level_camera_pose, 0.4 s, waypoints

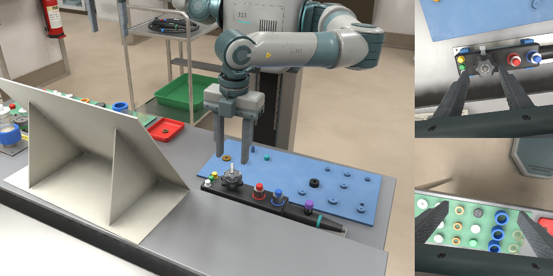R -364 389 1414, 0 100 0, 89 0 -45, 128. L 53 512 768, 0 100 0, 88 0 -47, 54. Base. Camera 1520, -1 52 86, 100 1 0
R409597604500600500589500455128 L513628442500600500588500453054 B500500500

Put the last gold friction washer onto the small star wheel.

L513632482500600500588500453040
